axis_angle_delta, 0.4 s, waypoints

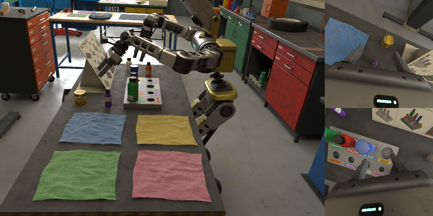R 445 68 1006, 29 16 -94, 49 -87 0, 66. L 621 335 1015, 64 12 -76, 19 -98 0, 85. Base. Camera 422 1596 1474, -8 -89 -46, -100 6 6

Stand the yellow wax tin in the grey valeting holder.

right position: 0.5 -16.4 2.1; rotation: -0.04 0.14 -0.99 16.4
left position: 5.5 -2.5 -4.4; rotation: 0.32 -0.43 0.85 1.6
base: 0.0 0.0 0.0
